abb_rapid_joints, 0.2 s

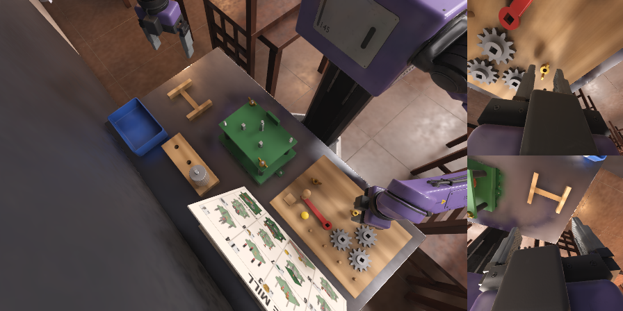R joints 131 55 59 101 -31 -110 42, 497 -275 265, 0 0 -100, 55 -83 0, 94. L joints 149 122 23 133 -75 -124 13, 331 379 43, 0 0 -100, -83 -56 0, 36. Torso joints 780. Base. Camera 633 249 736, -16 -32 -93, -80 59 -6
T_ROB_R: MoveAbsJ [131.3,54.6,59.4,100.5,-31.4,-110.3,42.0], vmax, fine, tool0;
T_ROB_R: g_MoveTo 94.0;
T_ROB_L: MoveAbsJ [149.1,122.1,23.1,132.9,-74.8,-124.0,12.9], vmax, fine, tool0;
T_ROB_L: g_MoveTo 35.7;
Set_torso [780.0];
Set_base [0.0,0.0,0.0];

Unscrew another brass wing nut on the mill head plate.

T_ROB_R: MoveAbsJ [131.2,54.6,59.4,100.5,-31.5,-110.2,41.9], vmax, fine, tool0;
T_ROB_L: MoveAbsJ [147.5,114.9,32.0,135.3,-61.2,-128.3,22.6], vmax, fine, tool0;
